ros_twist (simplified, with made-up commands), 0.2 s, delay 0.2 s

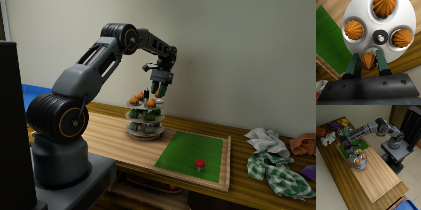R 577 -96 223, -24 10 -96, 41 91 -1, 37. Base. Camera -344 -404 466, 91 30 -30, 33 -94 7

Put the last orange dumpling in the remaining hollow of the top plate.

twist: {linear: {x: -0.001, y: 0.003, z: -0.015}, angular: {x: 0.00, y: 0.00, z: 0.00}}
gripper: {position: 0.036}
cmd_vel: {linear: {x: 0.000, y: 0.000}, angular: {z: 0.00}}
